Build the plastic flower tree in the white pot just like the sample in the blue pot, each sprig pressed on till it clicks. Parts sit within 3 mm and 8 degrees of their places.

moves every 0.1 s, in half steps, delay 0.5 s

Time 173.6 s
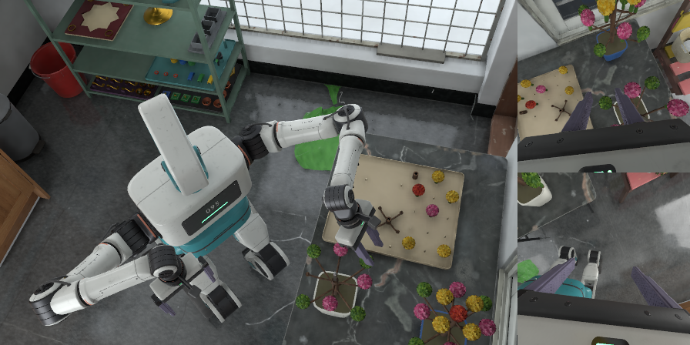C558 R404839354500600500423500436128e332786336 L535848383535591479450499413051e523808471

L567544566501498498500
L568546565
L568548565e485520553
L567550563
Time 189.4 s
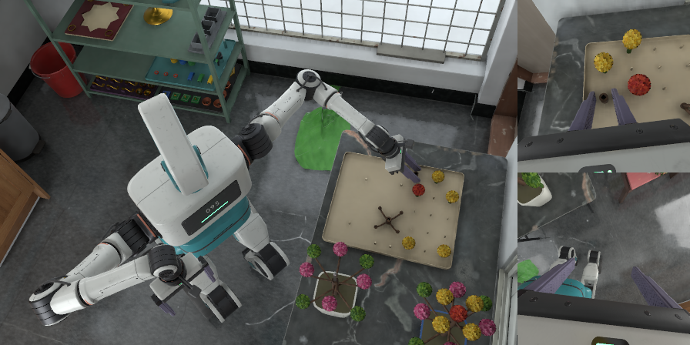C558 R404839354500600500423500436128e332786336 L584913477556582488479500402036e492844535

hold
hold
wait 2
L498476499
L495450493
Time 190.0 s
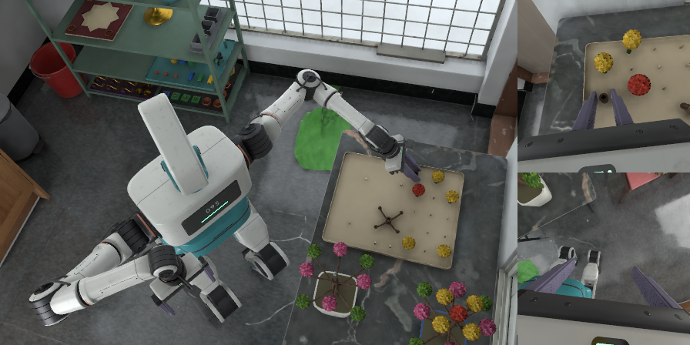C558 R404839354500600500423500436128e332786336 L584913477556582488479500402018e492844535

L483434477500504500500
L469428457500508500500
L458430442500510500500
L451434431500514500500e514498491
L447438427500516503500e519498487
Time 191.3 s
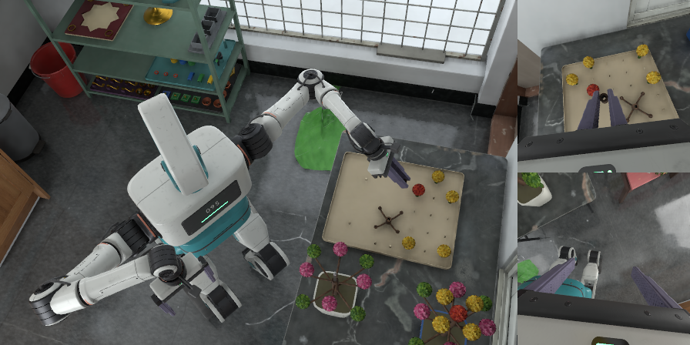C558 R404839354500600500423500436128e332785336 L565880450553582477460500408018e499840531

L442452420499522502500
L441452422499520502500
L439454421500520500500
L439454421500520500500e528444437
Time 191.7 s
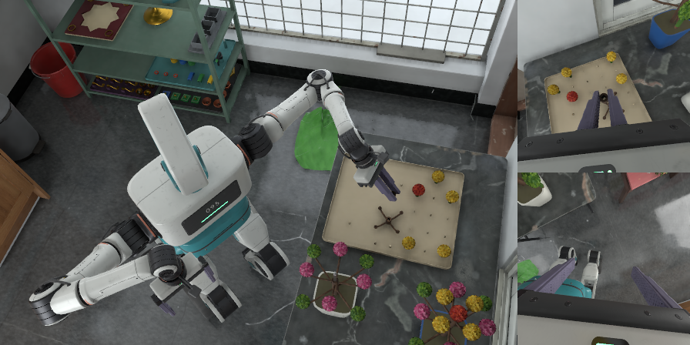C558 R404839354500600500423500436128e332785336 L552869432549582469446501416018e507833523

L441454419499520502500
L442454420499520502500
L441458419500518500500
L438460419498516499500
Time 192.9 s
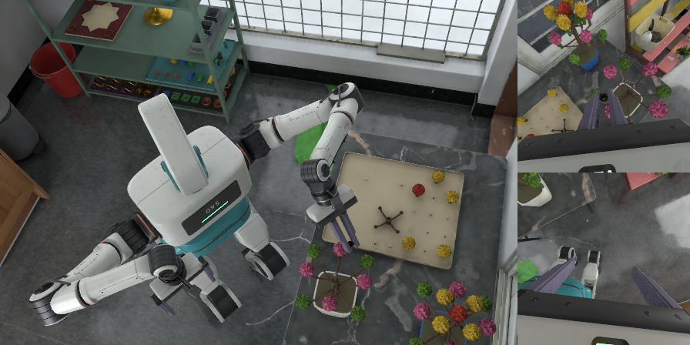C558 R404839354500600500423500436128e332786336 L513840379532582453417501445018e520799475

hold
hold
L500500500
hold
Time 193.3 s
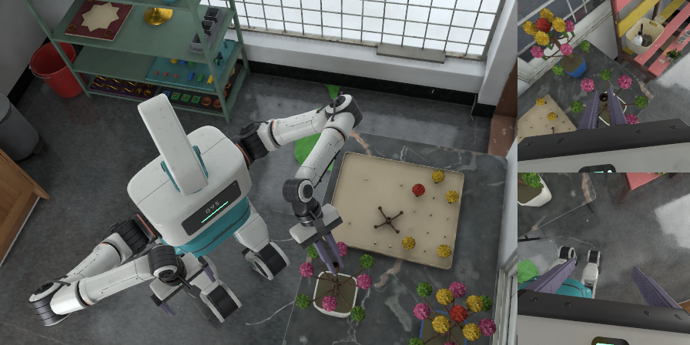C558 R404839353500600500423500436128e332786336 L504839366532582453416501445018e518795464

L500508500499500502500
L500514500
L502518501
L500518500
L501518498
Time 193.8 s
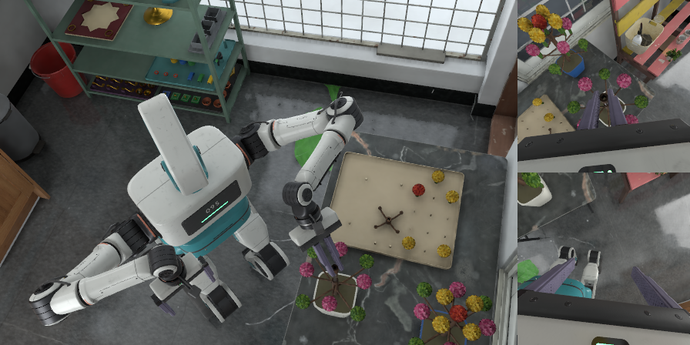C558 R404839354500600500423500436128e332786336 L504841366532582452416501445018e518796464

L500520500
L500522500
L500520500
hold
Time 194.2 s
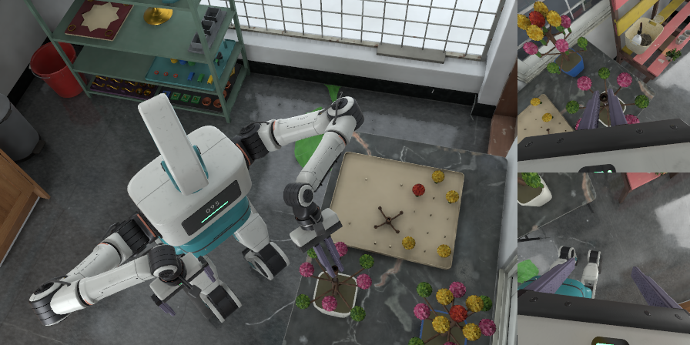C558 R404839354500600500423500436128e332786336 L504844367531582452416500445018e519797465

L500504500
L500500500
hold
L500502500
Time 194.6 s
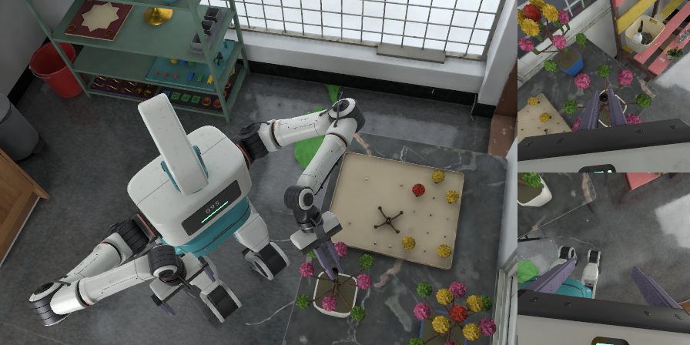C558 R404839354500600500423500436128e332786336 L504849366531582452416500445018e520799464

L500518500
L500534500
L500542500
L500542500e504510498
L500530500
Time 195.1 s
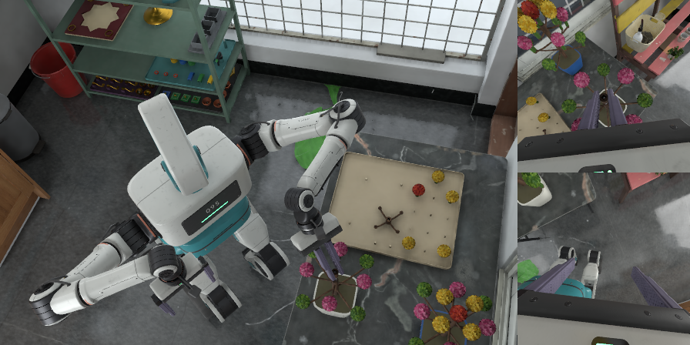C558 R404839354500600500423500436128e332786336 L504850366531582452416500445018e520799464

L500516500500500500514
L500508500
hold
hold
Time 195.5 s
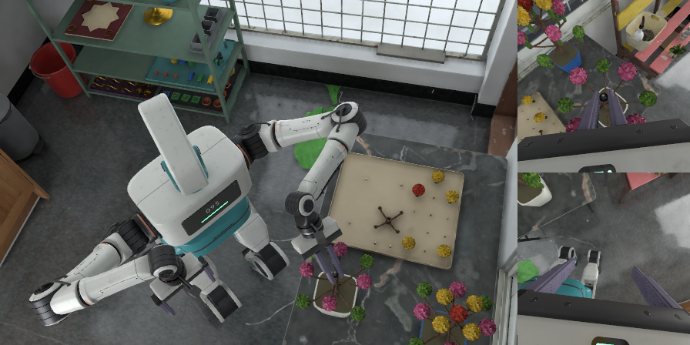C558 R404839354500600500423500436128e332786336 L504858366531582452416500445018e521802464

hold
hold
hold
hold
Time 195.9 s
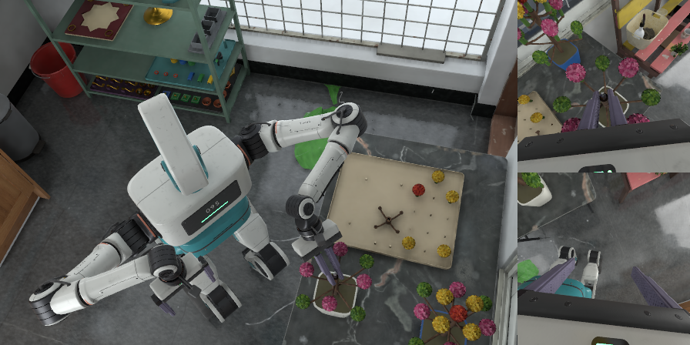C558 R404839354500600500423500436128e332786336 L504860366531582451416500445019e521803464

L494478510
L487456524
L483436538500496500500
L485426551500492500503
L497430567500488500500
L516448583502484501500
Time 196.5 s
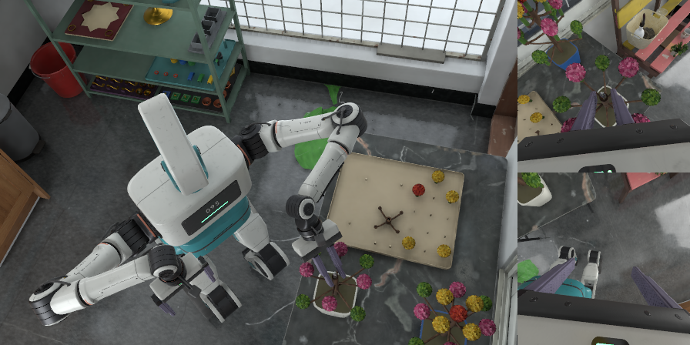C558 R404839353500600500423500436128e332786336 L504859367531582452416500445032e521802464

L536480590502480501500e498508575
L554512587503478500500e503528579
L564536582503476500500e505546573
L567550575502476501500e503554569
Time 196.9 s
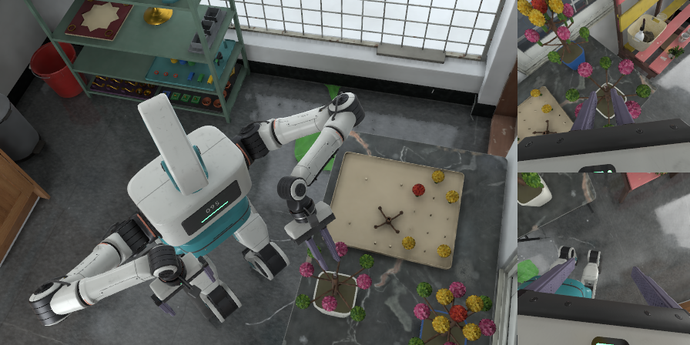C558 R404839353500600500423500436128e332786336 L501844378534581453419500441032e519797473

L567558566500474500500
L568562562501474498500
L566566558501476498500
L566568555501476498500
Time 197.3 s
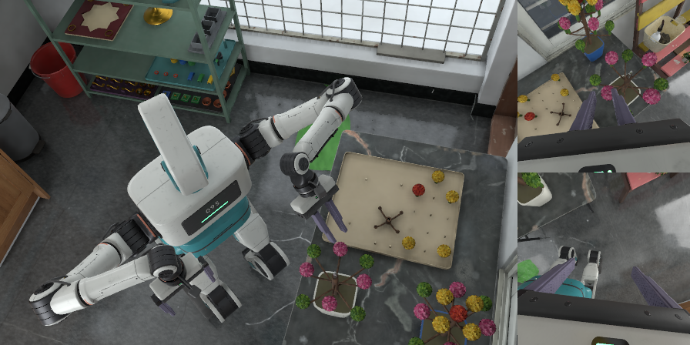C558 R404839354500600500423500436128e332786336 L511844397541582459429500429035e520803489

L565568554500476500500
L563570552500476500500
L563572550501478498500
L563574547501480498500
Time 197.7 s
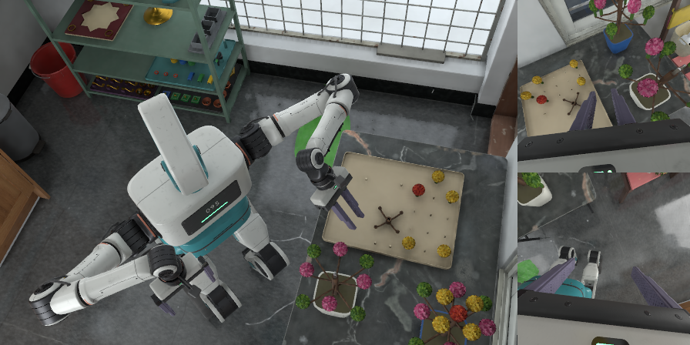C558 R404839354500600500423500436128e332786336 L526858411547582467444499417035e519816503

L561578545500482500500
L555578543500486500500
L548578536500492500500
L540574527
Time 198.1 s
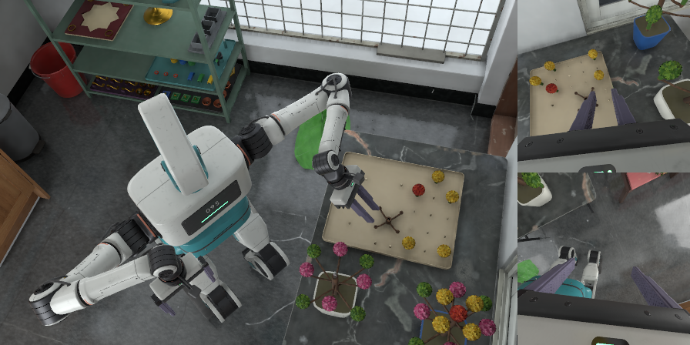C558 R404839354500600500423500436128e332786336 L540874423553582476459500409035e515826513

L524560515
L506542505
L500522500
hold
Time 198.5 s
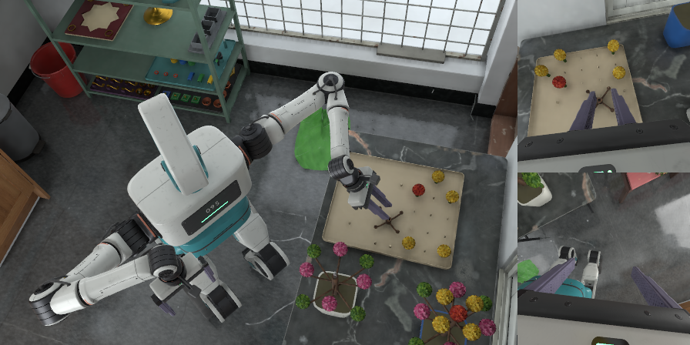C558 R404839354500600500423500436128e332786336 L552891432554582482469500405035e511831519

hold
hold
hold
L498514499
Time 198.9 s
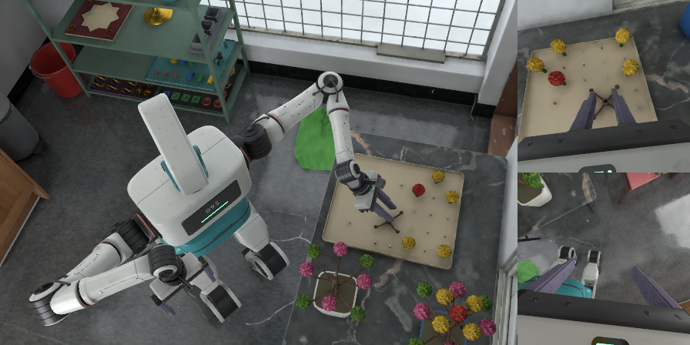C558 R404839354500600500423500436128e332786336 L555901434555582482469500405035e510832520

L498530499500498500500
L500540500
L502540501
L499536502
L497526500
L500514500
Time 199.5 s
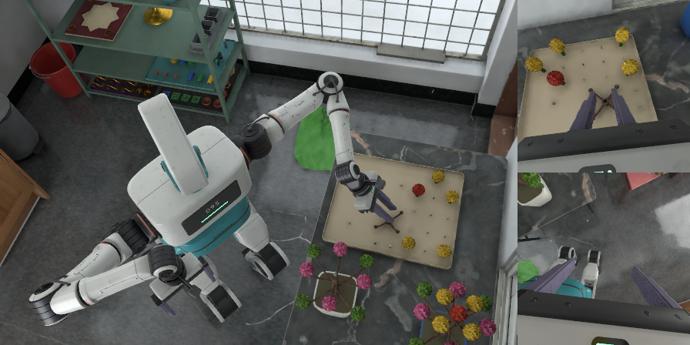C558 R404839354500600500423500436128e332786336 L555903434555582482469500405035e511832519

hold
L500500500
L500498500500500500465
hold
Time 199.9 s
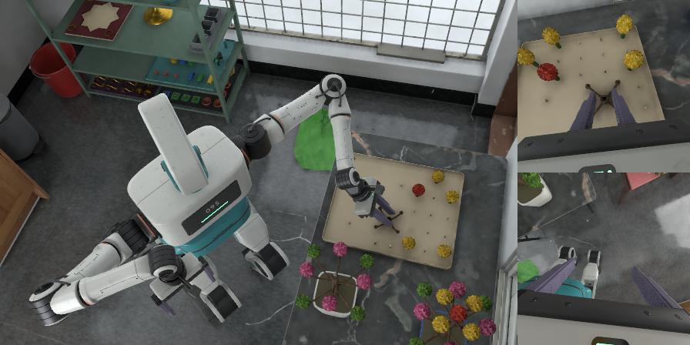C558 R404839354500600500423500436128e332786336 L555911434555582483470500405035e512832517

L500500500
hold
hold
hold
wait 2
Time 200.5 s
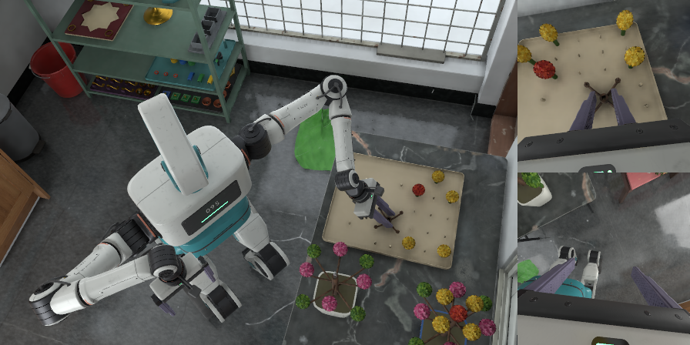C558 R404839354500600500423500436128e332786336 L555912434555582483470500405035e512832517

L500476500
L500450500
L500426500
L498412496
L494404492
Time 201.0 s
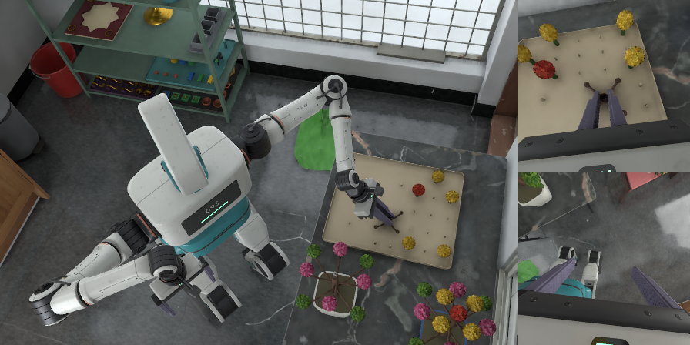C558 R404839354500600500423500436128e332786336 L555912434555582483470500405017e512832517

L489402485
L483404477
L475406468500498500500
L467412458
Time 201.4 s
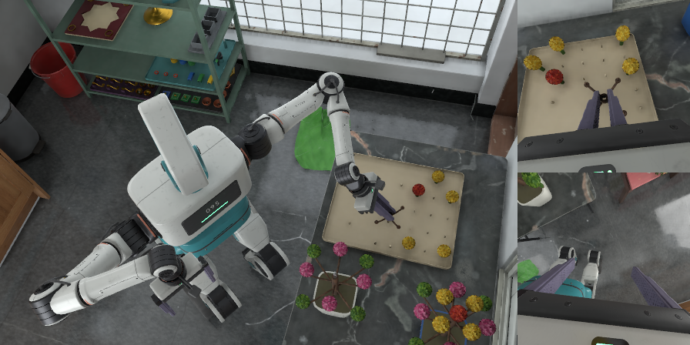C558 R404839354500600500423500436128e332786336 L555897434555582482470500405017e510832520

L464418450e531452437
L459426443500498500500
L456430441
L452438437500498500500
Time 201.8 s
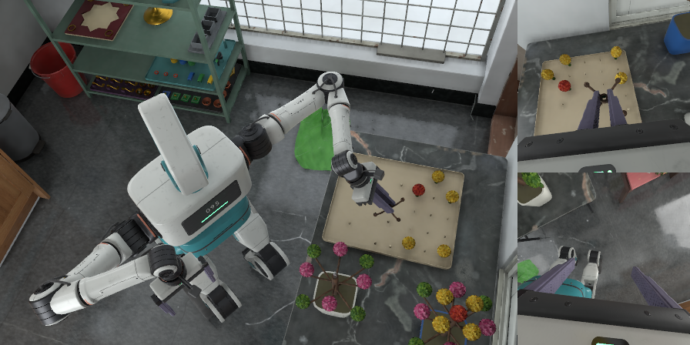C558 R404839354500600500423500436128e332786336 L551876429555582483470500405017e513829516

L449442434500498500500
L447448430500498500500
L446452429
L444454427500498500500e490442409
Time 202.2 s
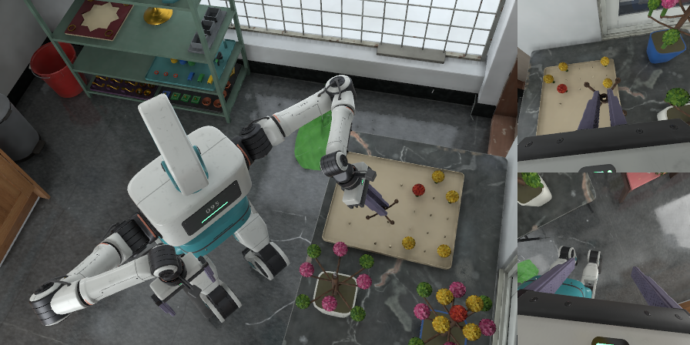C558 R404839354500600500423500436128e332786336 L542859417555582483472500404017e520817501

L442458426e476434412
L442462423e466434417
L441466422e462444419
L439472423e452444421
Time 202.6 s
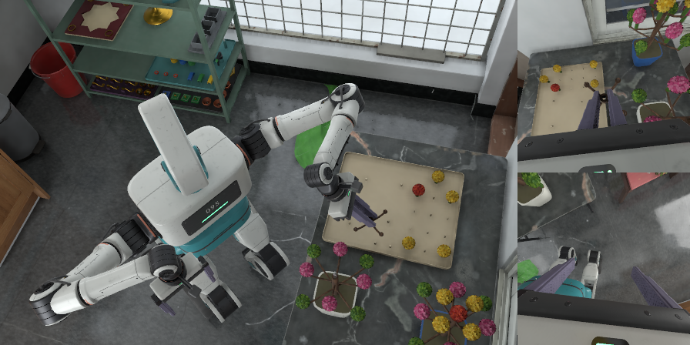C558 R404839354500600500423500436128e332786336 L531847402555582485473500404017e522805481

L439480423497500500500e449456424
L444492427497500500500e457476425
L453510438e467492434
L473526464
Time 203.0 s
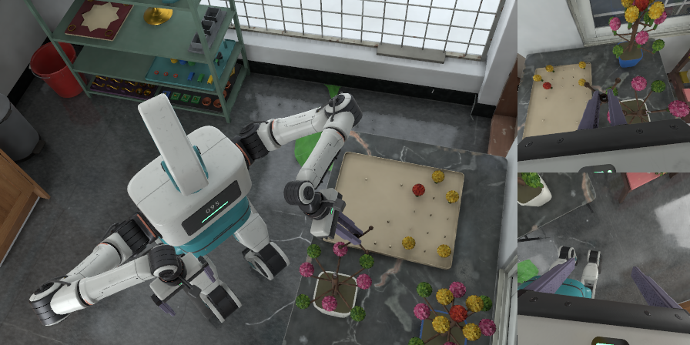C558 R404839354500600500423500436128e332786336 L518838385556582486474501403017e515791461

L492532488
L498520499
hold
L500500500
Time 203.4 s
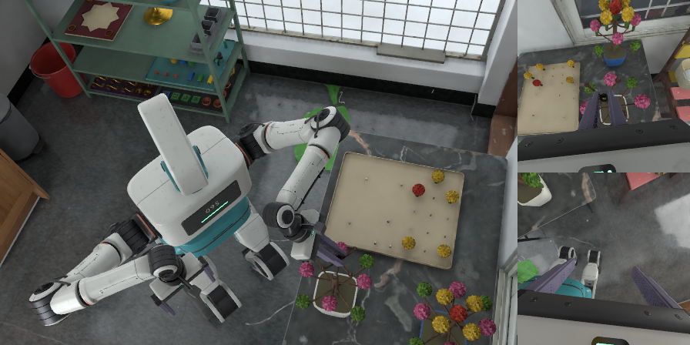C558 R404839353500600500423500436128e332785336 L506837369556582486475500403017e505784444

hold
hold
L503506500
L503514500501498498500
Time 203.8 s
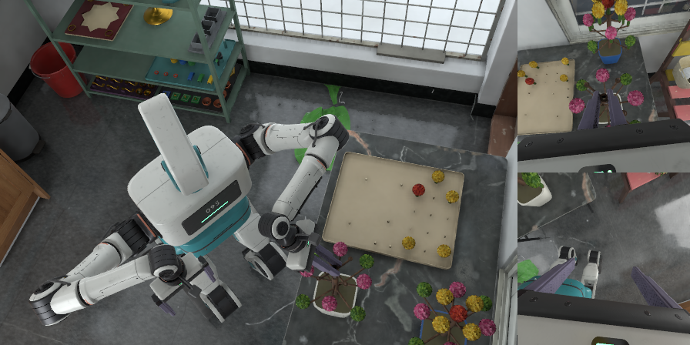C558 R404839354500600500423500436128e332786336 L505841368556582485474500403017e505786442

L500518500
L500518500
L500518500
L500520500
L500520500
L500518500
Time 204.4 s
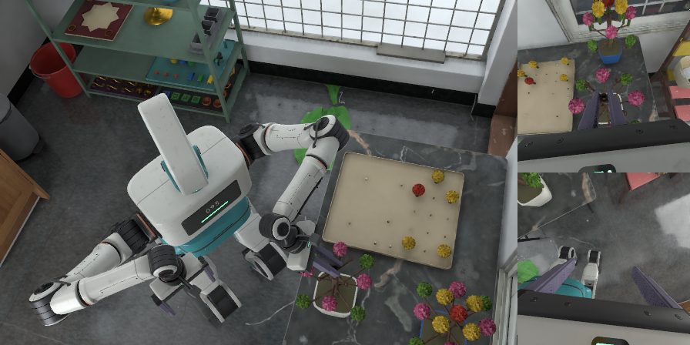C558 R404839354500600500423500436128e332786336 L505843368556581486475500403017e506787442

L502512501
hold
hold
L501510498
